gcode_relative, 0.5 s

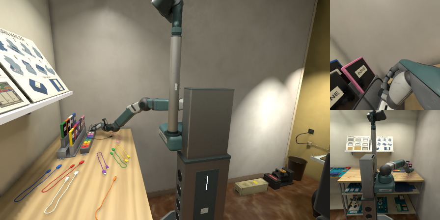R 583 676 59, 4 97 -26, 100 -3 3, 0, tips 19 39 105, 20 48 106, 7 43 65. Base. Camera -829 431 501, 94 -27 -20, -27 -96 3

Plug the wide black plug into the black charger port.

G91 G1 X0.4 Y0.8 Z11.5
M100 (thumb) 0.5 1.0 -0.1
M100 (middle) 0.0 1.1 -0.9
